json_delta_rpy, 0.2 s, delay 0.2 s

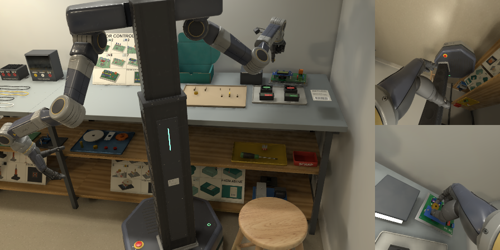R 295 -714 933, 1 1 -100, 81 -59 0, 6, tips 15 33 124, 15 63 125, 7 45 63, -10 43 56, -22 42 51. L 25 425 748, 26 -89 -38, 48 -23 85, 96, tips 15 12 123, 21 -106 124, 4 -106 125, -13 -107 122, -28 -104 102. Base. Camera -1228 220 1545, 83 -24 -50, -30 -95 -6

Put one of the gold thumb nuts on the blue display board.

{"right": {"position": {"x": 0.2, "y": -0.8, "z": -16.1}, "grip": 0.00}, "left": {"position": {"x": 0.1, "y": -0.3, "z": 0.2}}}
